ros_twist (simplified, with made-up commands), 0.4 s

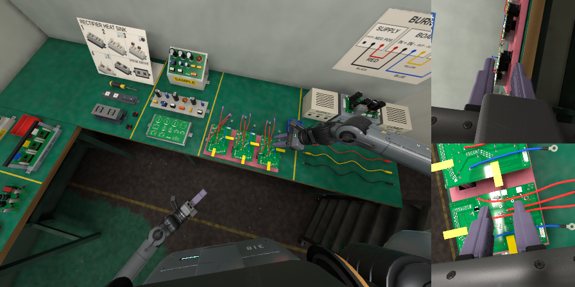R 399 -336 151, 22 48 -85, 90 -43 -1, 28. L 212 53 56, 59 -81 2, 1 -2 -100, 24. Base. Camera 211 -7 818, 31 -4 -95, -14 -99 0

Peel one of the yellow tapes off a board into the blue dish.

right_twist: {linear: {x: -0.067, y: -0.143, z: -0.146}, angular: {x: 0.34, y: -0.16, z: 0.13}}
right_gripper: {position: 0.028}
left_twist: {linear: {x: 0.072, y: -0.264, z: 0.000}, angular: {x: 0.02, y: 0.02, z: 0.02}}
left_gripper: {position: 0.024}
cmd_vel: {linear: {x: 0.000, y: 0.000}, angular: {z: 0.000}}
